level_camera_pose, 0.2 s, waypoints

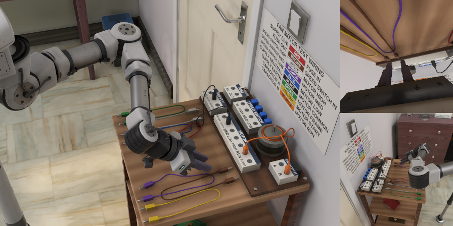R 91 926 806, 74 65 19, -25 0 97, 24. Base. Camera 1802, 0 68 74, 100 1 0
R523732451574565519475500597024 B500500500

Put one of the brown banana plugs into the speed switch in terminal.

R525732452573565520474500597024
